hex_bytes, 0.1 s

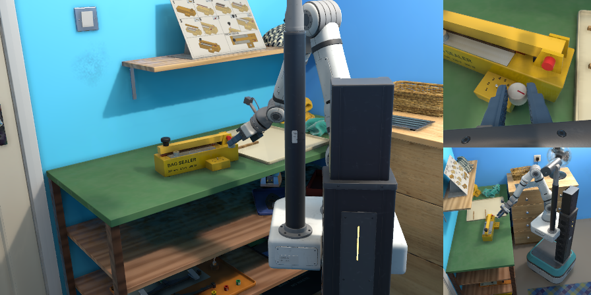R 17 526 1740, -68 59 43, 52 -1 85, 24. Base. Camera 624, -1 30 95, 100 5 0

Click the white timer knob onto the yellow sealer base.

7E779383386882E7D9FFD800800800
